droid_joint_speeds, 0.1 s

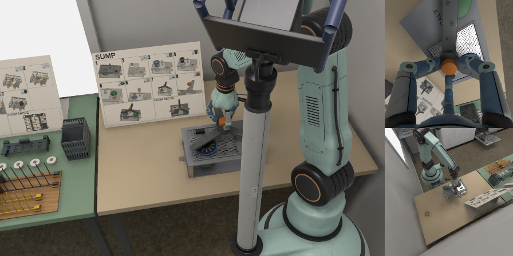R joints -27 8 121 -5 45 -90, 332 174 161, -1 0 -100, -51 86 0, 41, tips 0 -28 146, 25 14 147, -25 14 147. Torso joints 260. Base. Camera -504 406 1066, 67 -10 -74, -17 -99 -2

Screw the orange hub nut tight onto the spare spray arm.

[-0.01, 0.01, -0.01, -0.02, 0.00, -2.18, 0.75, 0.000, 0.040, 0.000, -0.053, -0.031, -0.001, 0.047, -0.026, 0.003, 0.000, 0.000, 0.000, 0.00]
